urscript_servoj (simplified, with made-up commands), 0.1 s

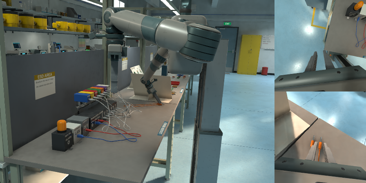R joints 36 69 -98 38 98 -62 134, 175 -877 837, -54 -18 -82, -32 95 1, 28. L joints 129 99 -117 134 -85 103 -132, 334 495 1220, 0 0 -100, 20 -98 0, 27. Torso joints 921. Base. Camera 151 1399 1405, 10 -97 -21, -99 -11 4
right: servoj([0.6246, 1.2018, -1.7057, 0.6599, 1.7089, -1.0853, 2.3465])
right: rq_move(200)
left: servoj([2.2570, 1.7271, -2.0336, 2.3407, -1.4920, 1.7948, -2.2975])
left: rq_move(202)
set_torso([0.921])
set_base([0.000, 0.000, 0.0000])

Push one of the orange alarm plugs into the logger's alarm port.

right: servoj([0.5801, 1.1331, -1.6857, 0.5400, 1.7447, -1.0708, 2.2891])
